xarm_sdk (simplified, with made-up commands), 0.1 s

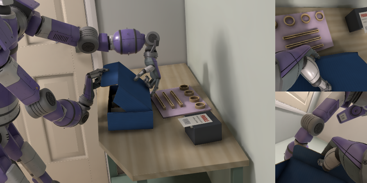R 370 212 195, 89 32 31, -32 -3 95, 0, tips 16 45 121, 16 57 125, 7 45 63, -10 43 56. L 521 231 114, -61 -63 -49, -60 -4 80, 59, tips 16 2 125, 17 -101 124, 6 -44 74, -10 -40 66. Base. Camera 633 -1491 815, -8 92 -39, 100 4 -9
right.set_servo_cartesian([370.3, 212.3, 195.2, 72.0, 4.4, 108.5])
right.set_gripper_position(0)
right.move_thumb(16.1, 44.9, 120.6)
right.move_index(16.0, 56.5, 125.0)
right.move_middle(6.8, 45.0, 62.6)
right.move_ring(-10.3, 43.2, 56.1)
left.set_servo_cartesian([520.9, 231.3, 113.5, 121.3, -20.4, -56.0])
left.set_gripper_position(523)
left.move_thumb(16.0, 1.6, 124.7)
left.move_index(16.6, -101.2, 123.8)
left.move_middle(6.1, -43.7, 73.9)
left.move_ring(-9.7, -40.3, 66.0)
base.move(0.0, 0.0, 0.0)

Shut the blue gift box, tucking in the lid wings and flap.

right.set_servo_cartesian([381.3, 213.1, 184.0, 74.3, 4.3, 109.1])
right.move_thumb(18.3, 59.7, 113.6)
right.move_index(21.3, 28.8, 111.1)
right.move_middle(6.7, 45.1, 62.5)
right.move_ring(-10.2, 43.1, 56.6)
left.set_servo_cartesian([517.9, 231.8, 110.7, 120.6, -19.7, -55.8])
left.set_gripper_position(402)
left.move_thumb(14.9, 1.9, 124.7)
left.move_index(13.7, -86.7, 125.9)
left.move_middle(6.1, -43.3, 73.4)
left.move_ring(-9.8, -40.3, 66.1)
base.move(0.0, -0.1, 0.0)
